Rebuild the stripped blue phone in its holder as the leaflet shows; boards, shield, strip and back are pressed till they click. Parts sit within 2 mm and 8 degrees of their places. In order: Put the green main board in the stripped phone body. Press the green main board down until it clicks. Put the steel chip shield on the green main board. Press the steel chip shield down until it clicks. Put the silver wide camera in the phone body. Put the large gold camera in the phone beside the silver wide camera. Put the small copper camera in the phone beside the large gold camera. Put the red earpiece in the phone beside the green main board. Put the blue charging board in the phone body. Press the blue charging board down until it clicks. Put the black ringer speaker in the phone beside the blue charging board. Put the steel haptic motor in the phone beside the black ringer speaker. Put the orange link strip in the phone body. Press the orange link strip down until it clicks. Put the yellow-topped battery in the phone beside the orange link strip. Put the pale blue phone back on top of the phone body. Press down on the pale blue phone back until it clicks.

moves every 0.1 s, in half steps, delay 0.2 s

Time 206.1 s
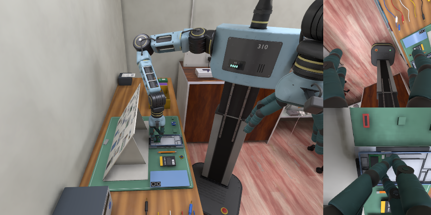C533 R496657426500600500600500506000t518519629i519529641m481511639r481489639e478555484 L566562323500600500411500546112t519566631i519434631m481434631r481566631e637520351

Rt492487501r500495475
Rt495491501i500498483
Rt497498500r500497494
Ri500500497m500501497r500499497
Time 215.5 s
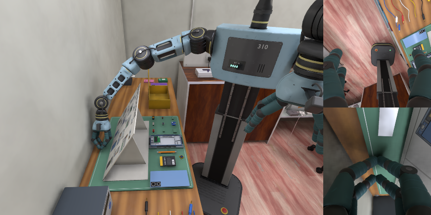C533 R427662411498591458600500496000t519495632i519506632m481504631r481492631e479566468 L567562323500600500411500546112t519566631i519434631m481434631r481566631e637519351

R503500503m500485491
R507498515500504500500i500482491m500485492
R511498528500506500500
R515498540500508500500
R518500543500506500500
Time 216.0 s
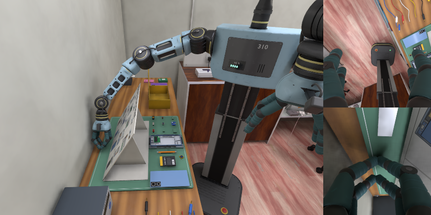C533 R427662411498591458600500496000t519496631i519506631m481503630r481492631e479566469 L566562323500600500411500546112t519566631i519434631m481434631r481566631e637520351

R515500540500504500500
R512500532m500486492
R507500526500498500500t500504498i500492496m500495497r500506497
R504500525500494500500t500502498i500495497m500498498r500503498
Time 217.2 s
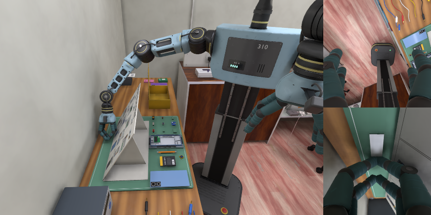C533 R430662428501590457600500503000t519495631i519506631m481504630r481493630e479561481 L567562323500600500411500546112t519566631i519434631m481434631r481566631e637520351

R503500516
hold
Ri500482491m500485492
hold
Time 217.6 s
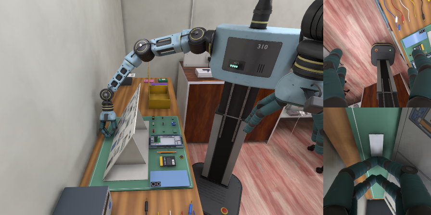C533 R430662432502591458600500504000t518495631i519506631m481504630r481493630e479561483 L566562323500600500411500546112t519566631i519434631m481434631r481566631e637520351

hold
R501500515
R500500528
R500500540
R499500549
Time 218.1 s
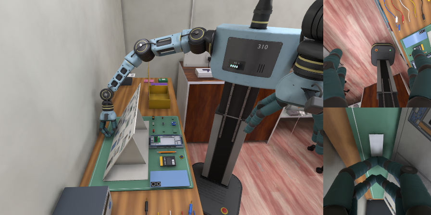C533 R430662432502591458600500505000t518495631i519506631m481504631r481493630e479561483 L566562323500600500411500546112t519566631i519434631m481434631r481566631e637520351

R498500552
R498500557
R498500557
R498500559
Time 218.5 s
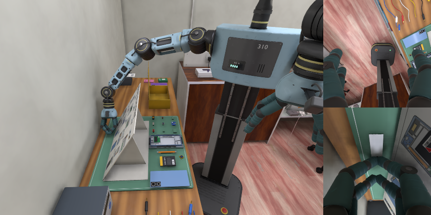C533 R430662440502591458600500505000t518495631i519506631m481504631r481493630e480559486 L566562323500600500411500546112t519566631i519434631m481434631r481566631e637520351

R498500559
R498500559
R498500557
R499500555500504500500
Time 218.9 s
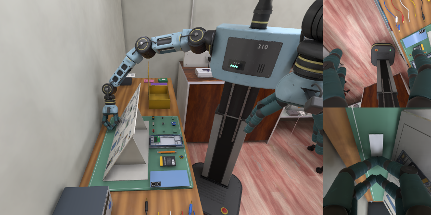C533 R429662449502591458600500505000t518495631i519506631m481504631r481493630e480558489 L566562323500600500411500546112t519566631i519434631m481434631r481566631e637520351

R498500552500510500500
R499500549500516500500
R500500545500518500500
R502500541500518500500
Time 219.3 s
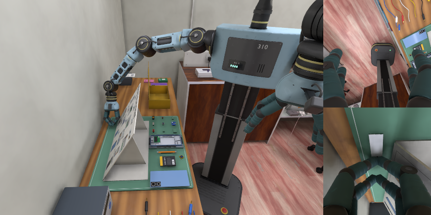C533 R428662458501591458600500502000t518495631i519506631m481504631r481493630e481557491 L566562323500600500411500546112t519566631i519434631m481434631r481566631e637520351

R502500535500516500500
R504500529500514500500
R502500522
R503500516
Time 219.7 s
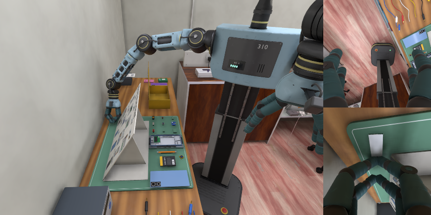C533 R428662465497591458600500492000t518495631i519506631m481504631r481493630e482555494 L566562323500600500411500546112t519566631i519434631m481434631r481566631e637520351

R504496508
R504490506502500501500
R504484512511500500500
R504478523520500499500
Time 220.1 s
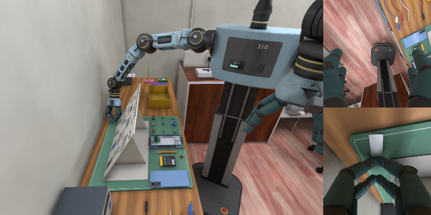C533 R428662467495591458599500488000t518495631i519506631m481504631r481493630e482555495 L566562323500600500411500546112t519566631i519434631m481434631r481566631e637520351

R505480534531500497500
R505486538540500496500
R504494540544500495500
R506498543546500496500
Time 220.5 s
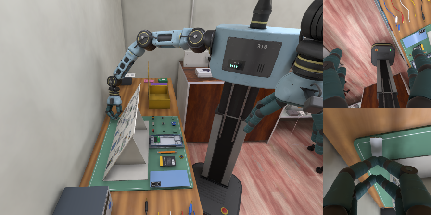C533 R429660471496594467599500488000t519495631i519506631m481504631r481493630e482550497 L566562323500600500411500546112t519566631i519434631m481434631r481566631e637520351

R508504541548500496500t500508496i500486493m500489494r500511495
R510506538546500498500t500503498i500494497m500497498r500503498
R507504526532500499500t500502498i500495497
R505500515517500500500r500503498
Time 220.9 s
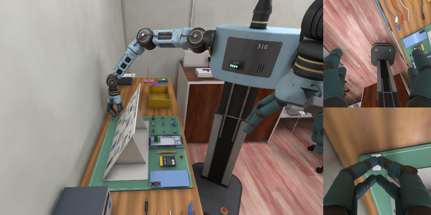C533 R430659478500600492599499488000t519495631i519506631m481504631r481493630e482549496 L566562323500600500411500546112t519566631i519434631m481434631r481566631e637520351

hold
Rr500503499
Rt500503499i500495498
Rm500497499
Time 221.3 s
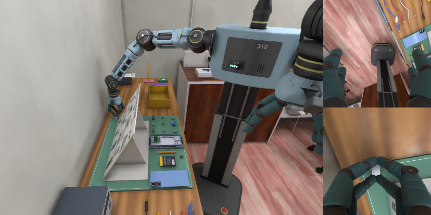C533 R430660482501600506599500488000t519494631i519507631m481504630r481492630e482550496 L566562323500600500411500546112t519566631i519434631m481434631r481566631e637520351

Rt500499500i500499499m500501500r500501500
Rt500484505i500515505m500516505r500486505
Rt500460506i500531506m500540507r500470506
Rt500454502i500551502m500547503r500451502
Rt500458496i500546497m500541498r500455497
Rt500474494i500534494m500531493r500468494
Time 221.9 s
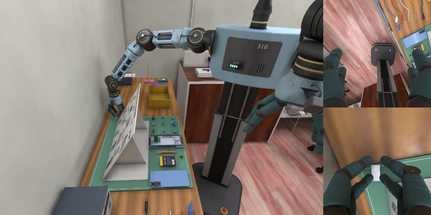C533 R431660482501600507599500488026t519477636i519519635m481519635r481480635e482550495 L566562323500600500411500546112t519566631i519434631m481434631r481566631e637520351

Ri500517495m500519495
hold
hold
R502500501t500512500i500489500m500489500r500511500
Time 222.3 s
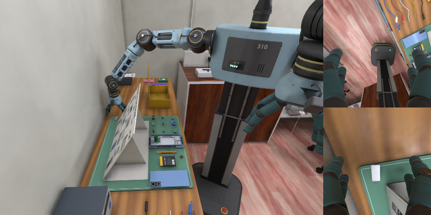C533 R431660482501600507599500488112t518435632i519564632m481562632r481436632e482550495 L566562323500600500411500546112t519566631i519434631m481434631r481566631e637520351

R502502501502500501500i500487500m500488500r500512500
Rt500510499m500490499r500511500
R502502501t500510499i500491499m500491499r500510499
Rt500511499i500490499m500490499r500511499
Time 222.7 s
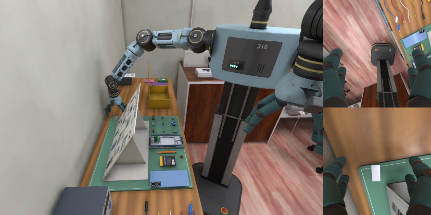C533 R431660482501600507599500488099t518443632i519558632m481558632r481442632e482551495 L566562323500600500411500546112t519566631i519434631m481434631r481566631e637520351

R501502503502498501500t500512493i500490497m500489496r500511495
Rt500514486i500489490m500488490r500512488
R503502503503498499500t500516483i500485484m500483483r500517482
R504502501t500513487i500485484m500485484r500515485
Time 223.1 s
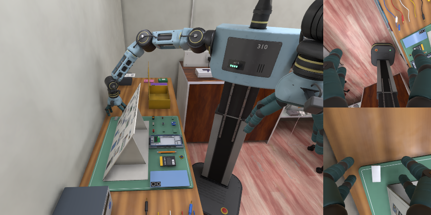C533 R430661482501600508599500488074t519456629i519547631m481547630r481454630e481551495 L566562323500600500411500546112t519566631i519434631m481434631r481566631e637520351

R502502501t500509491i500488487m500489488r500511489
R502502501502500501500t500508495i500491491m500492492r500509493
R502502501t500509497i500492495m500492495r500508496
R502502501502500501500t500502499i500491497m500491497r500509498
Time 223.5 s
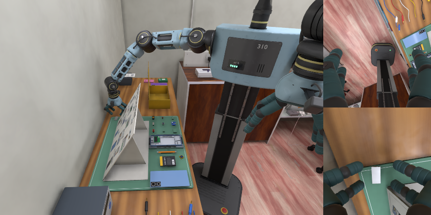C533 R430662482501600509599500489040t519474612i519529614m481529614r481472613e481552494 L566562323500600500411500546112t519566631i519434631m481434631r481566631e637520351

R502502501t500502499i500499499m500500499r500499499
Rt500505499i500497498m500498498r500502498
R502502501502500501500t500501500i500498499m500498499r500502499
Rt500501499i500495498m500494498r500506498
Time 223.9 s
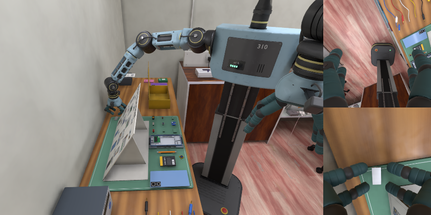C533 R430662482501600510599500489025t519479609i519521609m481521609r481480609e481553494 L566562323500600500411500546112t519566631i519434631m481434631r481566631e637520351

R502502501502498501500t500500501i500497501m500496501r500503501
Rt500502500i500499500m500499500r500501500
R501502503t500499501i500501501m500501501r500499501
R501502503503500499500t500500501i500499501m500500501r500500501
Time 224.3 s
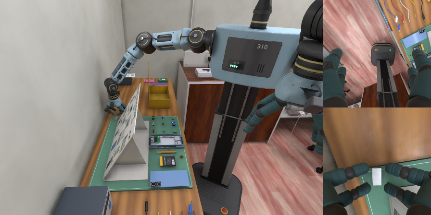C533 R430663482501599511599500489020t519482608i519518608m481518608r481483608e481554493 L566562323500600500411500546112t519566631i519434631m481434631r481566631e637520351

hold
R502502501t500501500
R502502501502500501500
hold
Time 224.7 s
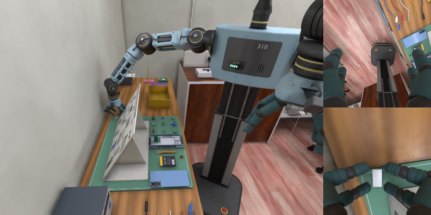C533 R430664482502599512599500490019t519482610i519518609m481518609r481483609e481555493 L566562323500600500411500546112t519566631i519434631m481434631r481566631e637520351

R502502501
R502502501502498501500
hold
R504502501
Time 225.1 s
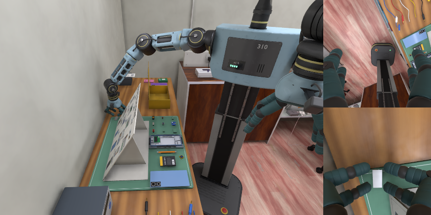C533 R430664482501599513599500490018t519483609i519517609m481517609r481483609e481555492 L566562323500600500411500546112t519566631i519434631m481434631r481566631e637520351

hold
R504500501502500501500
hold
R502498501
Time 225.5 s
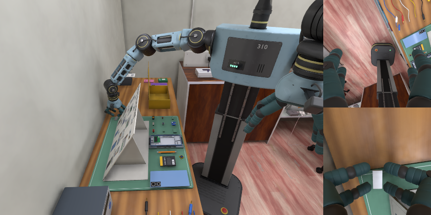C533 R430665482501599513600500491018t519483609i519517609m481517609r481483609e481556492 L566562323500600500411500546112t519566631i519434631m481434631r481566631e637520351

hold
hold
hold
R504506500
R504512500
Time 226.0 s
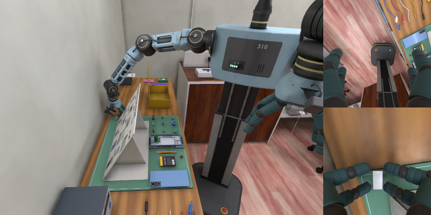C533 R430665482501599514600500491018t519483609i519517609m481517609r481483609e481556492 L566562323500600500411500546112t519566631i519434631m481434631r481566631e637520351

R504516500
R502514501
R502512501
R502508501
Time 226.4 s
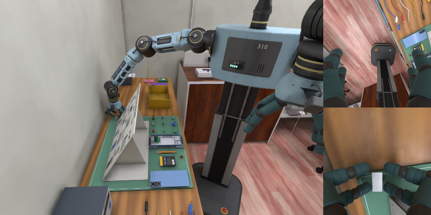C533 R430667482501599514600500491018t519483609i519517609m481517609r481483609e481558491 L566562323500600500411500546112t519566631i519434631m481434631r481566631e637520351

R502504501
hold
hold
hold
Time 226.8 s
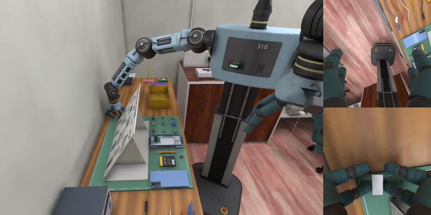C533 R430669482501599514600500491018t519483609i519517609m481517609r481483609e481559490 L566562323500600500411500546112t519566631i519434631m481434631r481566631e637520351

Rt500505500i500495500m500495500r500505500
hold
Rt500505500i500495500m500495500r500505500
Rt500505500i500495500m500495500r500505500
Rt500505500i500495500m500499500r500501500
Rt500505500i500495500m500501500
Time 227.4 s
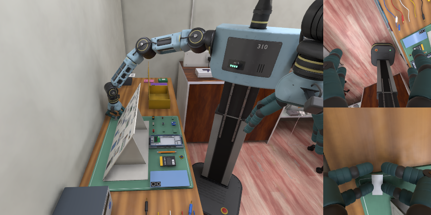C533 R430669482501599514600500491009t519488609i519513609m481513609r481487609e481559490 L566562323500600500411500546112t519566631i519434631m481434631r481566631e637520351

Rt500505500i500495500
Rt500500499i500499499m500498499r500502499
Rt500501498i500497497m500495498r500505498
Ri500498497
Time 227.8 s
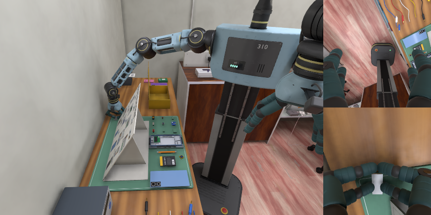C533 R430669482501599514600500491000t519494610i519507610m481513609r481488609e481559490 L566562323500600500411500546112t519566631i519434631m481434631r481566631e637520351

Rt500502499i500497498m500494498
R504500501i500498499m500495498
Rt500501500
hold
R504498501
R504482501
R507460505500498500500
R511426510500494500500
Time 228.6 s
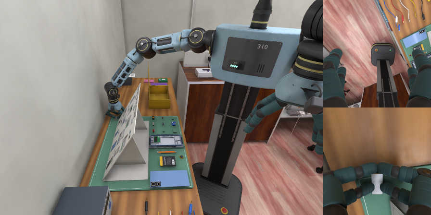C533 R430669482501599514600500491000t519494609i519507609m481512610r481488610e481559490 L566562323500600500411500546112t519566631i519434631m481434631r481566631e637520351

R518398515498492499500
R525380513500490500500
R530374507501490498500e529412560
R532376488501490498500
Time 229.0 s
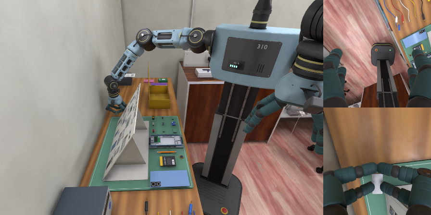C533 R431659483501599514600500493000t519494609i519507609m481512610r481488610e482550496 L566562323500600500411500546112t519566631i519434631m481434631r481566631e637520351

R534384470
R535392451
R536398437
R538404425498502499500
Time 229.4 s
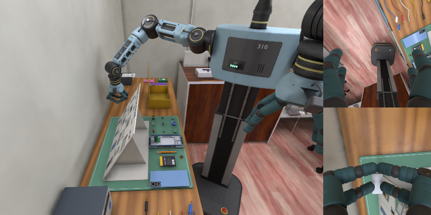C533 R436636481500599514600501499000t519494609i519507609m481512610r481488610e487535505 L566562323500600500411500546112t519566631i519434631m481434631r481566631e637520351

R545408419498504499500
R553412419499506497500
R561416422501506498500
R566420426e503498503
